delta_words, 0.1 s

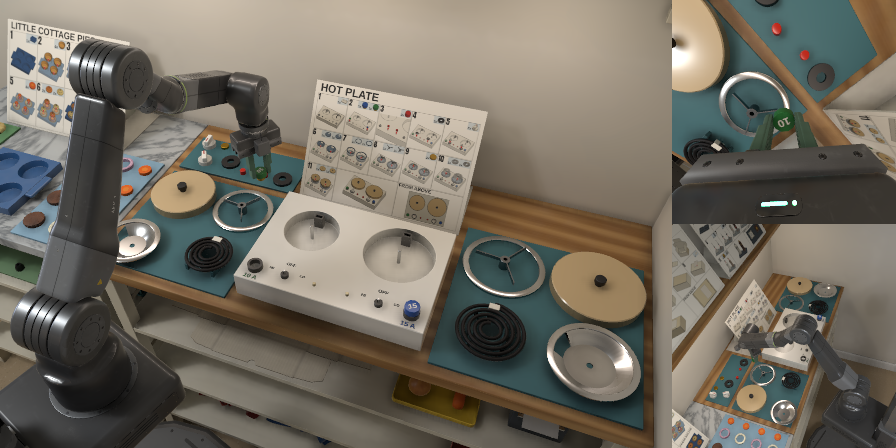R -195 912 1101, 0 100 1, 85 -1 52, 29. Base. Camera 1019, -1 71 71, 100 1 0

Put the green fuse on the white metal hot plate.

R right 2 up 9 near 45 tipnear 1 ccw 17 close 10 B500500500
